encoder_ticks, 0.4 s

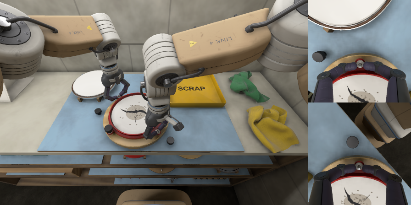R joints 112 -10 -109 90 -67 19 56, 344 -11 52, -1 0 -100, -70 71 0, 12, tips 0 -16 130, 0 13 131. L joints 107 -4 -133 49 -64 39 -80, 520 162 51, 0 0 -100, 70 -71 0, 12, tips 0 16 130, 0 -13 130. Torso joints 423. Base. Head 0 49. Camera 108 1 489, 66 0 -75, 0 -100 0
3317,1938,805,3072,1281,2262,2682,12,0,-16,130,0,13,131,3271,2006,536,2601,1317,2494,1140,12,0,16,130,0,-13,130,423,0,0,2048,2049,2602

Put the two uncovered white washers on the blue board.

3326,1941,812,3074,1275,2270,2681,0,0,-10,127,0,4,126,3279,2005,534,2600,1312,2502,1138,0,0,10,127,0,-6,126,423,0,0,2048,2050,2603
